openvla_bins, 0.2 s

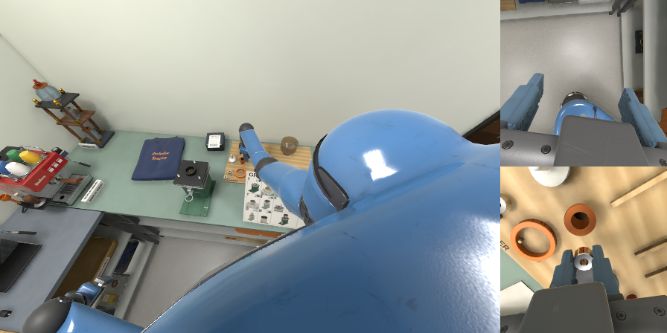R -17 -53 1032, 1 59 80, 45 -72 53, 23. L -517 438 560, -32 44 84, 37 -76 54, 94. Base. Head -38 55. Camera 1701, 0 -57 -82

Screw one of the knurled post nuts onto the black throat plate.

105 122 99 124 113 108 38 128 128 128 128 128 128 255 128 128 128 128 128
